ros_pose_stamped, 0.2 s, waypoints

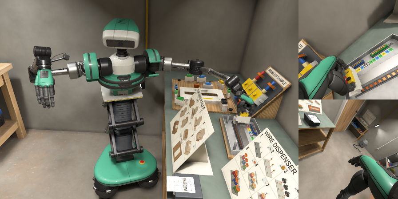R 431 -407 310, 0 0 -100, 100 0 0, 96, tips 15 -12 123, 21 106 124, 4 106 125, -13 107 122, -28 104 102. L 549 630 129, 1 0 -100, -41 -91 -1, 25, tips 15 -19 124, 15 -73 125, 7 -45 63, -10 -43 56, -22 -42 51. Base. Camera 1423 -246 826, -83 27 -49, 29 96 3
right_pose: {position: {x: 0.4310, y: -0.4066, z: 0.3097}, orientation: {x: -0.707, y: -0.707, z: 0.000, w: 0.000}}
right_gripper: {position: 0.0960}
right_thumb: {thumb_x: 0.0149, thumb_y: -0.0120, thumb_z: 0.1231}
right_index: {index_x: 0.0211, index_y: 0.1056, index_z: 0.1242}
right_middle: {middle_x: 0.0039, middle_y: 0.1063, middle_z: 0.1253}
right_ring: {ring_x: -0.0125, ring_y: 0.1067, ring_z: 0.1216}
right_little: {little_x: -0.0281, little_y: 0.1044, little_z: 0.1022}
left_pose: {position: {x: 0.5489, y: 0.6295, z: 0.1289}, orientation: {x: -0.978, y: 0.210, z: -0.003, w: 0.003}}
left_gripper: {position: 0.0251}
left_thumb: {thumb_x: 0.0151, thumb_y: -0.0193, thumb_z: 0.1243}
left_index: {index_x: 0.0148, index_y: -0.0734, index_z: 0.1252}
left_middle: {middle_x: 0.0067, middle_y: -0.0453, middle_z: 0.0629}
left_ring: {ring_x: -0.0100, ring_y: -0.0431, ring_z: 0.0560}
left_little: {little_x: -0.0218, little_y: -0.0417, little_z: 0.0510}
base: {forward: 0.0000, left: 0.0000, turn_left: 0.000}

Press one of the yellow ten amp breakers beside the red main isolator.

right_pose: {position: {x: 0.4304, y: -0.4070, z: 0.3098}, orientation: {x: -0.707, y: -0.707, z: 0.000, w: 0.000}}
left_pose: {position: {x: 0.5470, y: 0.6302, z: 0.1035}, orientation: {x: -0.978, y: 0.210, z: -0.004, w: 0.003}}
left_gripper: {position: 0.0098}
left_thumb: {thumb_x: 0.0169, thumb_y: -0.0402, thumb_z: 0.1193}
left_index: {index_x: 0.0173, index_y: -0.0535, index_z: 0.1203}
left_middle: {middle_x: 0.0067, middle_y: -0.0446, middle_z: 0.0626}
left_ring: {ring_x: -0.0101, ring_y: -0.0433, ring_z: 0.0558}
left_little: {little_x: -0.0212, little_y: -0.0410, little_z: 0.0512}
